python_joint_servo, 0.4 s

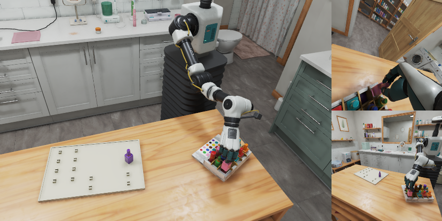R joints 53 7 55 -18 -74 36, 677 -369 127, 5 -2 -100, 76 -65 5, 9, tips 14 35 124, 21 58 125, 4 59 125, -10 40 66, -22 39 59. Torso joints 386. Base. Camera 1052 -991 923, -62 45 -64, 55 83 6
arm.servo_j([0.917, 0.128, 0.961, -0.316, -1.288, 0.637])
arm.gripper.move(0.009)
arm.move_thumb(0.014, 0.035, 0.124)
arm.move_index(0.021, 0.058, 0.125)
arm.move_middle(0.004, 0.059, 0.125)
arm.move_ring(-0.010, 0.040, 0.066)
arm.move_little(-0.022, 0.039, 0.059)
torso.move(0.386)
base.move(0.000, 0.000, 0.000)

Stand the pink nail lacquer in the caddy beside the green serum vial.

arm.servo_j([0.913, 0.127, 0.948, -0.323, -1.274, 0.651])
arm.gripper.move(0.000)
arm.move_thumb(0.016, 0.042, 0.122)
arm.move_index(0.020, 0.052, 0.124)
arm.move_middle(0.004, 0.058, 0.125)
arm.move_ring(-0.010, 0.040, 0.065)
arm.move_little(-0.021, 0.039, 0.059)
